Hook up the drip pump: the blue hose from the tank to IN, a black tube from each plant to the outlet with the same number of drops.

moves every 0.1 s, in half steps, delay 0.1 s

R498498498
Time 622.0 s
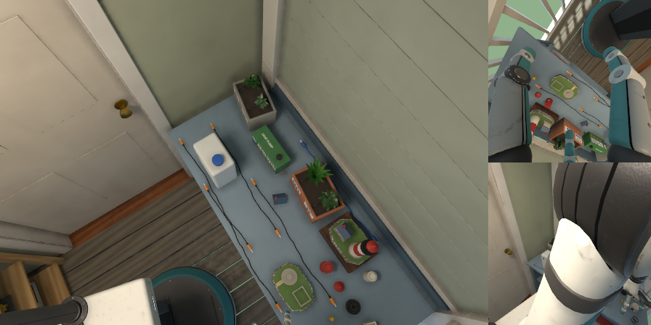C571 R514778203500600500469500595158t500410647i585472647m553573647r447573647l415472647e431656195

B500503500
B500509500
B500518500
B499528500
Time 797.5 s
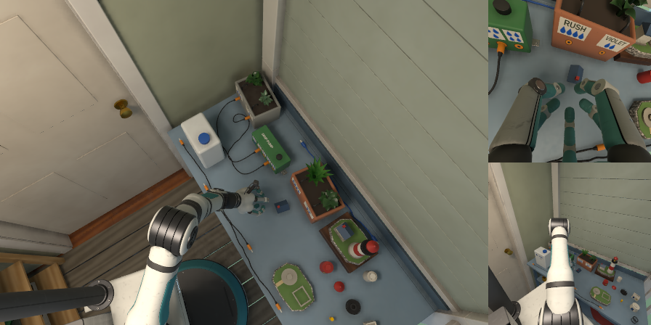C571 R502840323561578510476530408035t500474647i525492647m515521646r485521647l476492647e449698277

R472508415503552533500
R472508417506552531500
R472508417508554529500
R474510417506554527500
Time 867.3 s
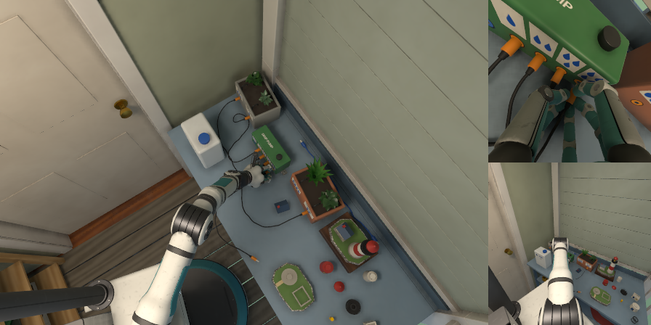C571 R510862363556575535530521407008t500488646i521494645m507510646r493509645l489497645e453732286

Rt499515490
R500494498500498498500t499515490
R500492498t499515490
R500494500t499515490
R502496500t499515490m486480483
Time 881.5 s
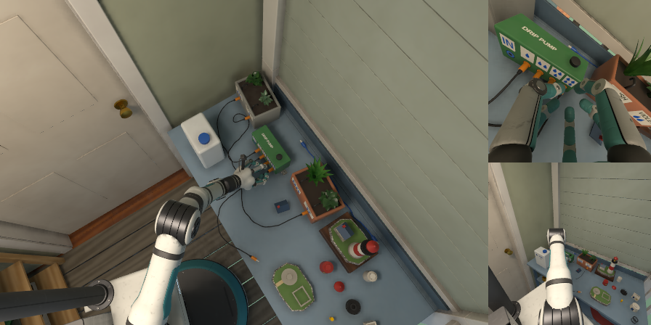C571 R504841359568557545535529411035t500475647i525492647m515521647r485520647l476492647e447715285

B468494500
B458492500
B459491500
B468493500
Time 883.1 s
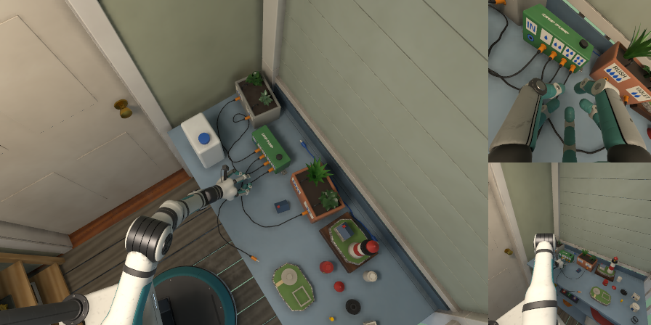C571 R486842345569560541531528409035t500475647i525492647m515521647r485520647l476492647e429712274

R507500412485528522500
R506500402484534526500
R507500396486536528500
R507502394490538529500
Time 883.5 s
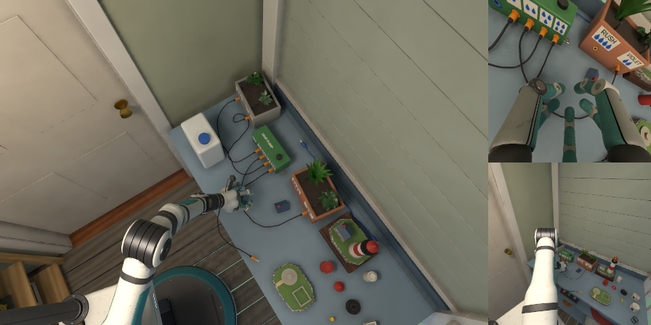C571 R488842328565573522510521403035t500475647i525492647m515521647r485520647l476492647e431706270

R510502392493540531500
R510502392495542534500
R510502392499544532500
R510502390502546529500
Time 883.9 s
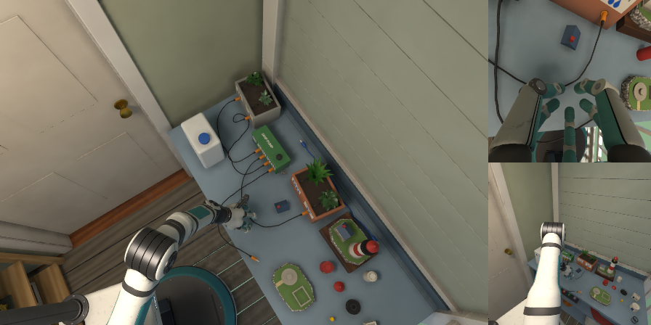C571 R489844302547588499472514405035t500475647i525492647m515521647r485520647l476492647e440696261

R510502390502546527500
R509504396504546527500
R508506404505546523500
R506512418509540520500
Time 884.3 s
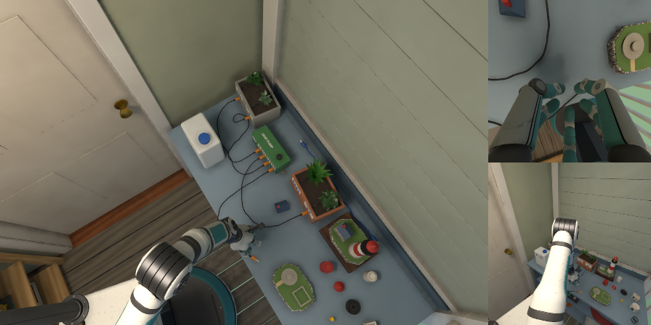C571 R491845279526596490439508421035t500475647i525492647m515521647r485520647l476492647e450691251

R503520436512532516500
R502526460507520509500
R501528482501508504500
R499518494
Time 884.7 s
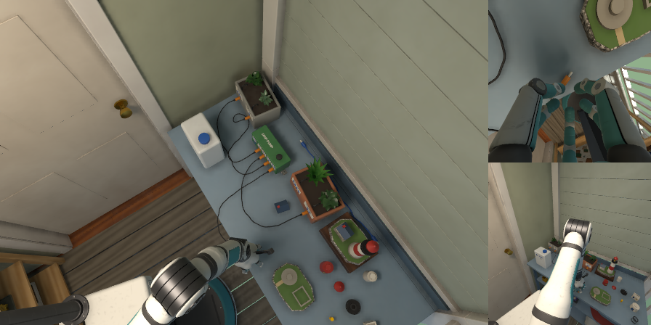C571 R491850267514599492424505435035t500475647i525492647m515521647r485520647l476492647e457694247

hold
hold
hold
R507522507
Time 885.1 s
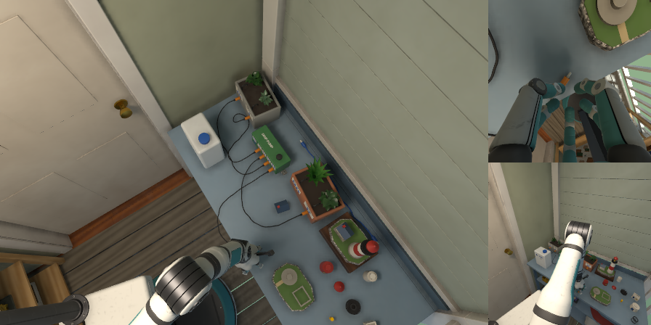C571 R491852267514599491424505435035t500475647i525492647m515521647r485520647l476492647e457695247

R514544516500498500500
R510548512
R502540502
R498526498
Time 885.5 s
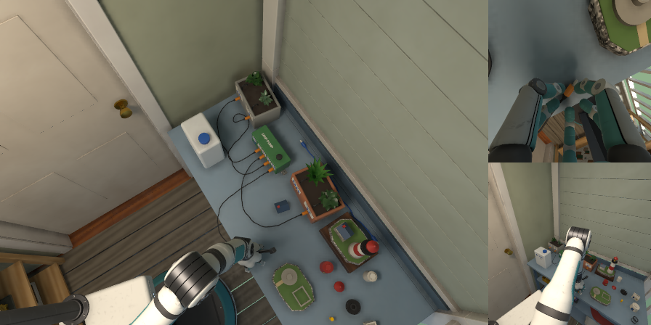C571 R493861270514599491425504435035t500475647i525492647m515521647r485520647l476492647e460702250

R498516498
R498510498
R498506500
R500504500
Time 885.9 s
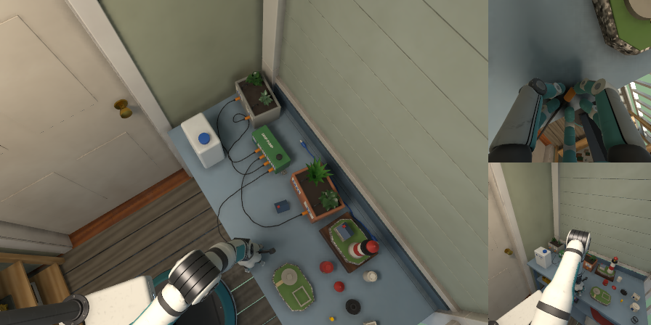C571 R493865270514599491425505435035t500475647i525492647m515521647r485520647l476492647e461706252

R498504498
R499504496
R496504497r500501500
Ri499501500
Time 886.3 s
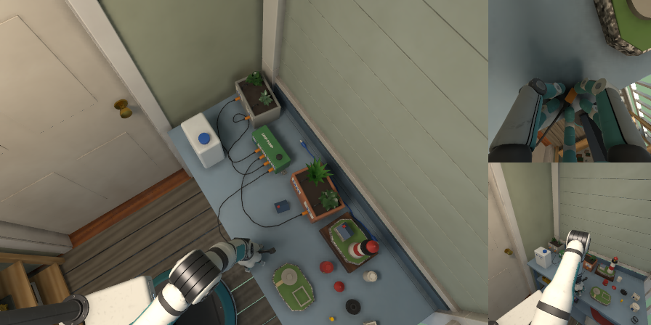C571 R493865270514599491425505435034t500475647i526492647m515521647r486520647l476492646e461707252

Ri498501500r499501500
hold
Ri497501500
hold
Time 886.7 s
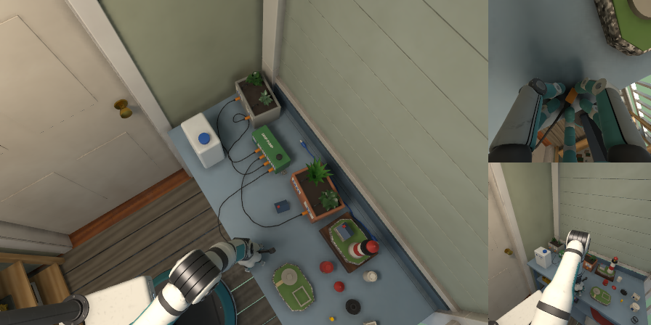C571 R493865270514599491425505434035t500475647i526492647m515521647r486520646l476492646e461707252

Rr498501501l499500501
Rt500501500m499499500r499500500l500501500
Rt500505500i498500499m497496500r502497500l503502500
Ri499500499l504502500
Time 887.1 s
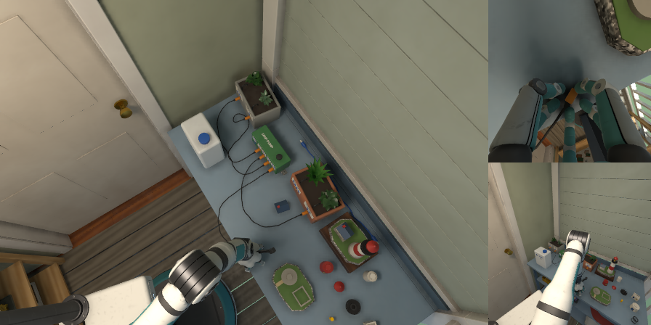C571 R493865270514599491425505434033t500476647i526492647m514520647r485520646l477492646e461707252

Rt500505500m497495500
Rt500505500m497495500r503497500l504501500
Rt500505500i500499500m497495500r502497500l504501500
R499502496t500506499m497495499r502497500l504501500
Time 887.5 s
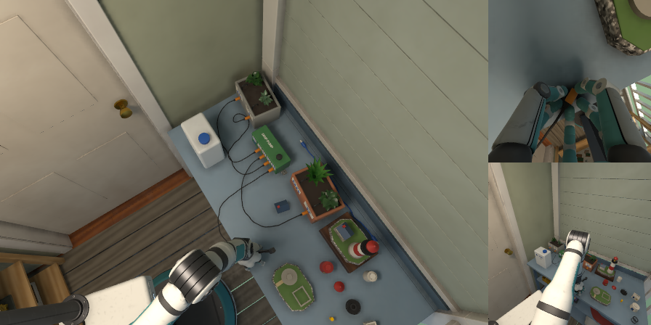C571 R493865270514599491425505434023t500482647i526492646m511515647r488517646l481494646e461707252

Rt500506499m496495499r502496500l504501500
Rt500505500m497496500r502497500l504501500
Rt500499500m499500500r502497500l504501500
Rm500500499l504501500
